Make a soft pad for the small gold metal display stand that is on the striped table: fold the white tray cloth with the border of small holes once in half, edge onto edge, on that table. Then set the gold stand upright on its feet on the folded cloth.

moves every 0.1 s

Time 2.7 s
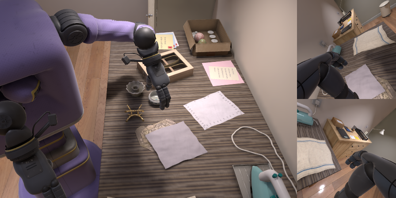C547 R447640305500600500554501416083t517489604i526592607m507592607e360591302 L509651392500600500446500584083t517511604i526408607m507408607e492641479

R498499500 L499498501t500499500i500501500m500501500
L501501503500498500500t500489501i500512500m500512500
L505507507500496500500
R499499501 L511514514500493500500t500485501i500511500m500511500
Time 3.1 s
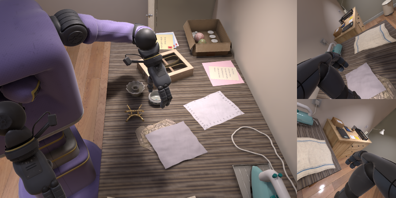C547 R447640305500600501554501416083t517489604i526592607m507592607e360591302 L511654394500600500442500582067t517501605i526418607m507418607e490643479

L516520520500490500500t500487500i500511500m500511500
L521526525500487500500t500487500i500512500m500512500
L524529528500484499500t500487500i500512500m500512500
L525531529500483499500t500488500i500512500m500512500
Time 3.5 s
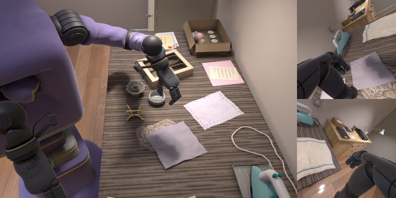C547 R447640305500600501554501416083t517489604i526592607m507592607e360591302 L521666405500600499426501567039t517486606i526432607m507432607e480653484

L525531529501484500500t499500500i500503500m500503500
L526531529501484500500t501491498i500508498m500504499
L526531530500484499500t500498500i500505500m500505500
L523529528500485499500t500497500i500505500m500505500
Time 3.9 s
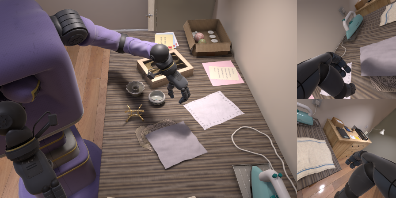C547 R447640305500600501554501416083t517489604i526592607m507592607e360591302 L533680418500600500412500548025t517480605i526439606m507439606e470660486

L521526525500486500500t500499500i500502500m500501500
L516520518500489500500t501482495i500512496m500506498
L511513512500493499500t500501500i500501500m500501500
L505506507500496499500t501492498i500508498m500504499
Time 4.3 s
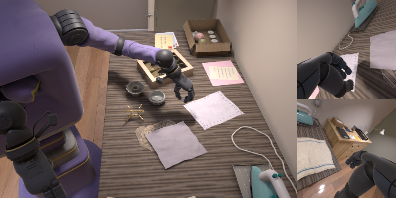C547 R447640305500600501554501416083t517489604i526592607m507592607e360591302 L540689425500600500406500534014t517473604i526444605m507444605e467663486

L501501503t499507502i500497501m500497501
hold
hold
Lt500503501i500498501m500498501
hold
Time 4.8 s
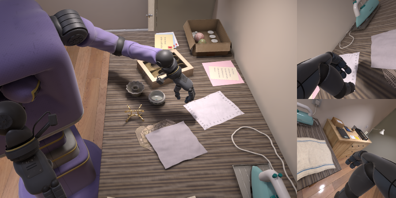C547 R447640305500600501554501416083t517489604i526592607m507592607e360591302 L540689425500600499406500534021t516478606i526441606m507441606e466663486

L498497501
L498496501
L498497500
hold
hold
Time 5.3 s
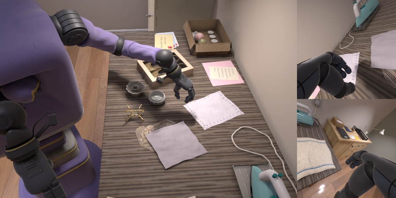C547 R447640305500600501554501416083t517489604i526592607m507592607e360591302 L540688425500600500406500534022t517479606i526441607m507441607e466663486

L505502503500499500500
L511507505
L517512507501499500500
L521514508501498500500
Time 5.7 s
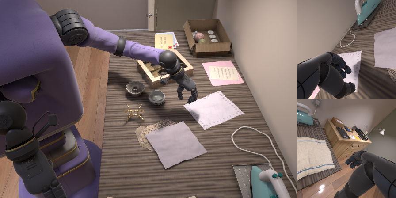C547 R447640305500600500554501416083t517489604i526592607m507592607e360591302 L545692427500600500405500533022t517479606i526441607m507441607e468663485

L520516507
L515516505500499500500
L507515503
L501513502
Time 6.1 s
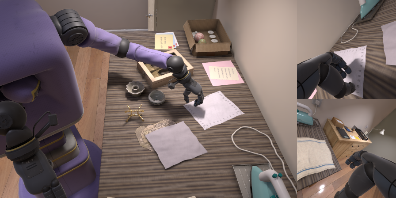C547 R447640305500600501554501416083t517489604i526592607m507592607e360591302 L552699429499600500405499531022t517479606i526441607m507441607e470664482

L499507501
hold
hold
hold
L500500500
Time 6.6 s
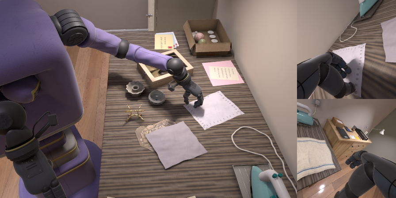C547 R447640305500600500554501416083t517489604i526592607m507592607e360591302 L552702429499600500405499531022t517479606i526441607m507441607e470664482

L501503500
L501506500
L499507500
L498507500
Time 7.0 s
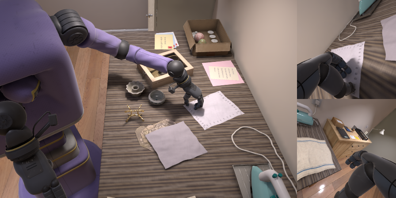C547 R447640305500600501554501416083t517489604i526592607m507592607e360591302 L553705429499600500405499531022t517479606i526441607m507441607e470665481

L499507500
L499507501
L498508501
L497509501
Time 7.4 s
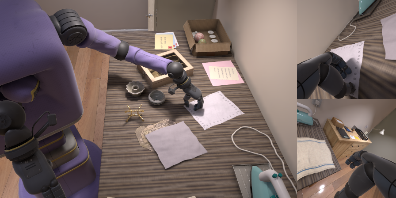C547 R446640305500600500554501416083t517489604i526592607m507592607e360591302 L553706429501600500405501531021t517479606i526442606m507442606e470666480

hold
Li500498501m500498501
hold
L497508502t500498500i500499501m500499501
L497507502t501488497i500506498m500503499
L497505501t502478493i500512495m500506498
L497504501t503472490i500517493m500509497
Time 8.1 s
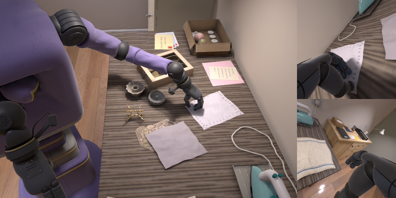C547 R447641305500600501554501416083t517489604i526592607m507592607e360591302 L553707429500600500405500531009t517470604i526446605m507446605e470666480

Lt503477489i500517492m500508497
L497501502t503479489i500517492m500508498
L497502502t503478488i500519491
Lt503476486i500520490m500510497
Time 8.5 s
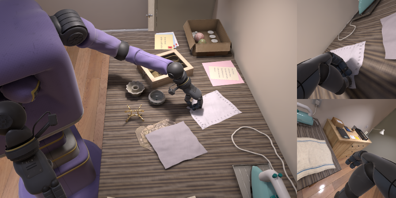C547 R447640305500600501554501416083t517489604i526592607m507592607e360591302 L553707429500600500405500531000t518463602i526449604m507449604e470666480

Lt503474485i500521488m500511496
Lt503474484i500522488m500511496
L497503501t503473484m500511496
Li500522488m500511496
Lt503472483m500511495
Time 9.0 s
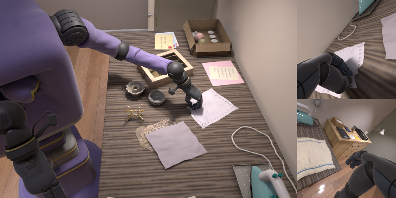C547 R447640305500600500554501416083t517489604i526592607m507592607e360591302 L553707429500600500405500531000t519463603i526451605m507451605e470666480

Li500522487m500512495
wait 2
L498495501t503471482i500522486
L497491501
L498487501i500522487m500511495
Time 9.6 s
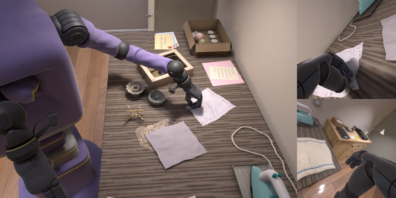C547 R447641305500600501554501416083t517489604i526592607m507592607e360591302 L553705429499600500405499531000t517461602i526453604m507453605e470665481

L498486501m500511495
L498490500
Lt505472482i500521486
Li500521486m500511494
Lt505471482
hold
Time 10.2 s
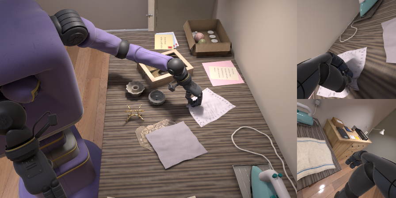C547 R447640305500600500554501416083t517489604i526592607m507592607e360591302 L553702429499600500405499531000t517461603i526454605m507454605e470664482

hold
Li500522486m500512494
Lt505471481
hold
L501493502
L503486504i500522485
L504480506500497500500m500512494
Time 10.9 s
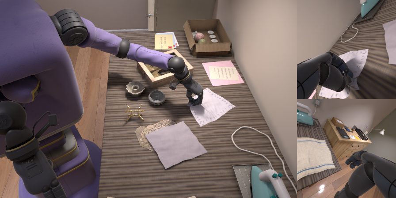C547 R447640305500600501554501416083t517489604i526592607m507592607e360591302 L553700430500600500405500531000t517461603i526455605m507455605e471663482

L506476508500493500500
L507476508500489499500
L506481508500486499500
L505485507500484500500t505470480
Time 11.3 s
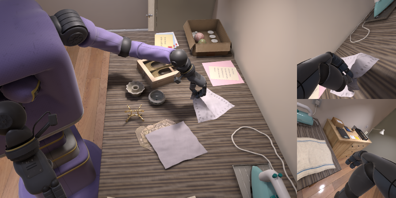C547 R447640305500600500554501416083t517489604i526592607m507592607e360591302 L557691433500600500401500516000t517461603i526455605m507455605e474662481

L504486506500483500500
L504488505500483499500i500522485
L504490505500483499500
L504492506500483500500
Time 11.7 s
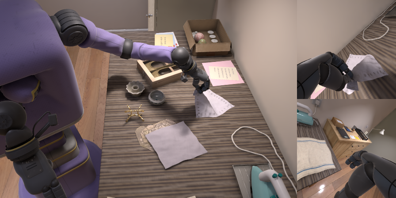C547 R447640305500600501554501416083t517489604i526592607m507592607e360591302 L559686436501600500401501490000t516458602i526455605m507455605e476662478

L504494506500483500500t506473482
L504496506500483500500
L505497506500483500500i500523485
L505499506501483500500m500513493e510497491
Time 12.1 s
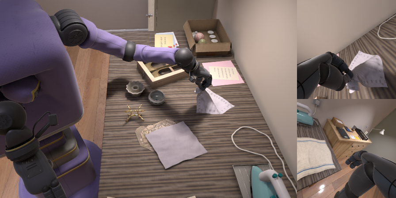C547 R447640305500600500554501416083t517489604i526592607m507592607e360591302 L561685438500600500405500467000t516458602i526455605m507455605e480663474

L504501506501483499500t506472481
L504503506500483499500i500523484
L505504506500483500500
L505505506500483500500
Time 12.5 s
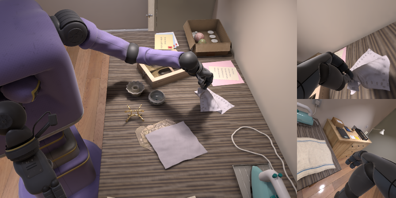C547 R447640305500600500554501416083t517489604i526592607m507592607e360591302 L564686441500600500419500441000t516458602i526455606m507455606e483662469

L504504506500484500500
L503503505500486500500
L502502504500490500500
L500501503500494500500
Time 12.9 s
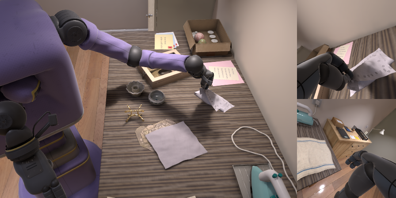C547 R447640305500600500554501416083t517489604i526592607m507592607e360591302 L566689443500600500433500426000t516458602i526455606m507455606e486662464

hold
hold
L499498500
hold
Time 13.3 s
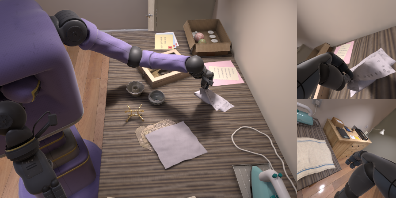C547 R447640305500600500554501416083t517489604i526592607m507592607e360591302 L566689443500600500435500424000t516458602i526455606m507455606e486662464

hold
L497500498500505499500
L494502495500509500500
L492504493500513500500
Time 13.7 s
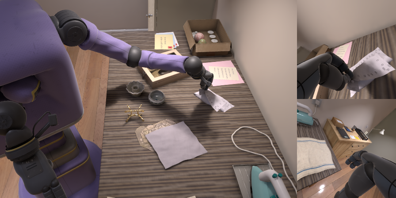C547 R447640305500600501554501416083t517489604i526592607m507592607e360591302 L565690442500600500430500429000t516458602i526455606m507455606e484663465

L492505492499515500500
L491506492499515500500
L491506491500516500500
L491505491500516500500e493500511
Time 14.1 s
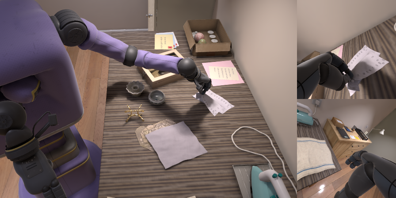C547 R447640305500600501554501416083t517489604i526592607m507592607e360591302 L562693438500600500415500447000t516458602i526455606m507455606e480665469

L491505492500515500500
L491505492500515500500
L491506492499515500500
L493504493499513500500
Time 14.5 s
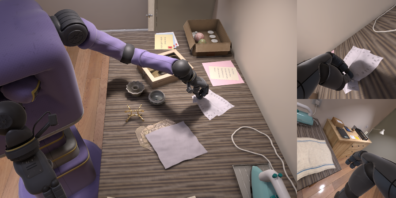C547 R447640305500600501554501416083t517489604i526592607m507592607e360591302 L559696434500600500405500468000t516458602i526455606m507455606e476665474

L495502494500510500500
L497501497500506500500
hold
hold
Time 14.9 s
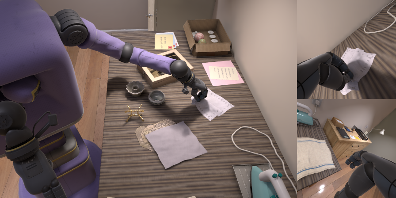C547 R447640305500600501554501416083t517489604i526592607m507592607e360591302 L558697433500600500402500478000t516458602i526455606m507455606e475665475

hold
hold
hold
L498498500
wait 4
L496500499500506499500
L494503498500512499500
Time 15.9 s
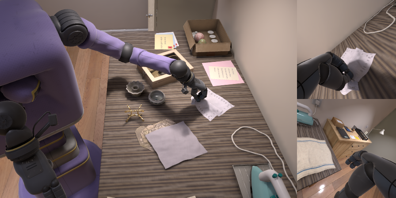C547 R447640305500600501554501416083t517489604i526592607m507592607e360591302 L557698432500600500402500481000t516458602i526455606m507455606e475665476

L492505498500515500500
L490505497500517500500
L489505496500518500500
L489505496500518500500
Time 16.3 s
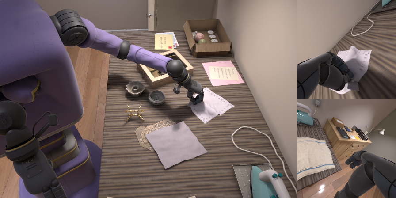C547 R447640305500600501554501416083t517489604i526592607m507592607e360591302 L554701431500600500400500506000t516458602i526455606m507455606e471664481

L487503496500518500500
L485502497500518500500
L485501498500515500500
L486500498500512500500
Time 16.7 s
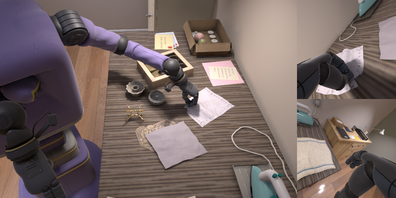C547 R447640305500600501554501416083t517489604i526592607m507592607e360591302 L548703429500600500405500532000t517457602i526457605m507457605e468662486

L491498499500507500500
L496498500
hold
hold
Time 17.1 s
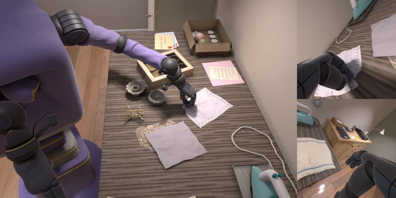C547 R447640305500600501554501416083t517489604i526592607m507592607e360591302 L546703429500600500407500538000t517457602i526457605m507457605e467661488

L502496500500496500500
L505494498500492500500
L507491497500487500500e509503490
L509489496500483500500e511503487
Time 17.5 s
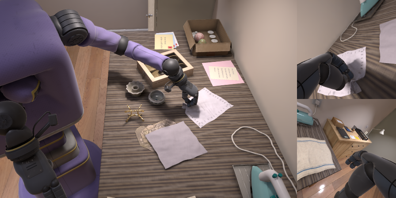C547 R447640305500600501554501416083t517489604i526592607m507592607e360591302 L549700428500600500403500523000t517457602i526457605m507457605e469662485

L511489495500482499500
L512489496500482499500
L509490497500486500500
L503494498500493500500
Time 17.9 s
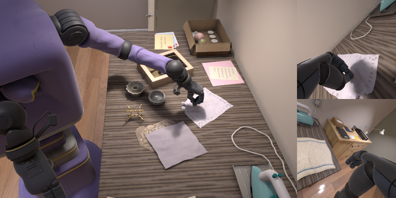C547 R447641305500600501554501416083t517489604i526592607m507592607e360591302 L553697426500600500400500500000t517457602i526457605m507457605e474664479

L499498500
hold
L499498500500500500500t504476485i500519487m500510495
L502496499500494500500t503482489i500514491m500507497
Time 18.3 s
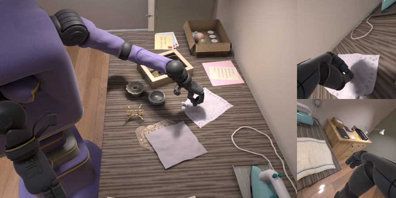C547 R447640305500600500554501416083t517489604i526592607m507592607e360591302 L553697426500600500400500500000t517457602i526457605m507457605e474664478

L507492497500487500500t501488493i500510494m500504498
L509490497500483499500t500495497i500505498m500501500
L509491498500482499500t499502500i500501500m500499501
L509493499500482500500t499505501i500499501m500498502
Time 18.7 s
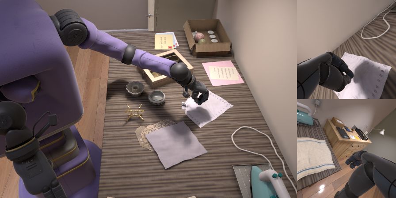C547 R447640305500600500554501416083t517489604i526592607m507592607e360591302 L558694425500600500404500473000t517460603i526455606m507455606e479665471

L509494501500482500500m500498501
L508496503500482500500i500499500
L507497504500482500500
L507497505500482500500
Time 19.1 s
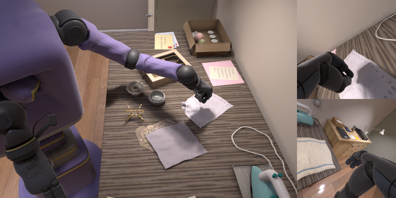C547 R447640305500600500554501416083t517489604i526592607m507592607e360591302 L562693426500600500415500448000t516462603i526454607m507454607e483665463

L506499506500482499500
L506500508500482499500
L506501510501482500500i500501500e509496486
L505502510501482500500e509495486
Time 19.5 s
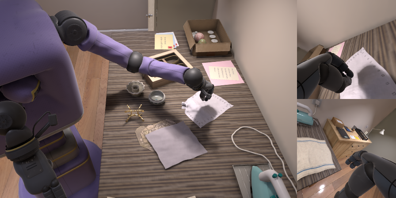C547 R447640305500600500554501416083t517489604i526592607m507592607e360591302 L565694430500600500433500426000t516463603i526454607m507454607e486665457

L505502511500482500500
L505502510500482500500
L505502510500482499500
L504502508500485499500i500502499
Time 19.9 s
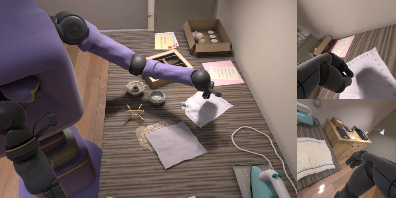C547 R447640305500600500554501416083t517489604i526592607m507592607e360591302 L568695434500600500455500411000t516463603i526454607m507454607e489663451

L503501507500490500500t499500500
L501499504500494500500
hold
Lm500501500
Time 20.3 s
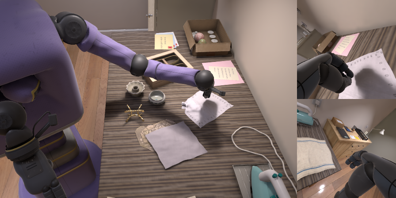C547 R447640305500600501554501416083t517489604i526592607m507592607e360591302 L569696436500600500462500407000t516463603i526454607m507454607e491662448

Li500502499m500501500
Lm500501500
L497498500500503500500t499503501i500499500m500497501
L495498500500506500500t499511501i500492500m500490501
L492498499500510500500t499518501i500485500m500486501
